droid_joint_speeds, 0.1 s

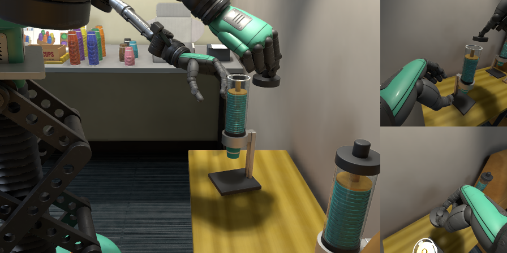R joints 27 80 -32 137 29 -88 134, 453 -333 292, 50 16 -85, 32 -95 1, 5, tips 16 31 125, 16 57 125, 7 46 63, -10 44 56, -22 42 51. L joints 70 32 -100 102 -8 -16 120, 437 -133 185, -8 -71 -70, -86 40 -31, 42, tips 15 -18 124, 21 -75 126, 4 -75 125, -12 -76 121, -27 -78 109. Torso joints 282. Camera 76 -888 456, 35 85 -39, 93 -37 1

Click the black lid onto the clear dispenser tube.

[0.61, -0.55, -0.36, 0.24, -0.04, -0.60, -0.22, 1.00, 0.000, 0.000, 0.000, 0.000, 0.000, 0.000, 0.000, 0.000, 0.000, 0.000, 0.000, 0.000, 0.000, 0.000, 0.000, 0.02, 0.00, -0.01, 0.02, 0.01, -0.01, 0.00, 0.57, 0.000, 0.000, 0.000, 0.000, 0.000, 0.000, 0.000, 0.000, 0.000, 0.000, 0.000, 0.000, 0.000, 0.000, 0.000, -0.005]
